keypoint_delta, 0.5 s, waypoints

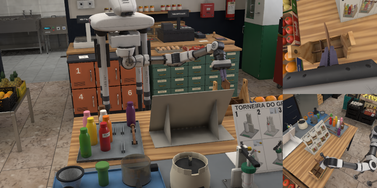R 488 567 1869, 8 82 -57, -99 0 -14, 3. Base. Camera 776, -1 33 95, 100 4 0

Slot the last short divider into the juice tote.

R500569500495500499504500500 B500500500
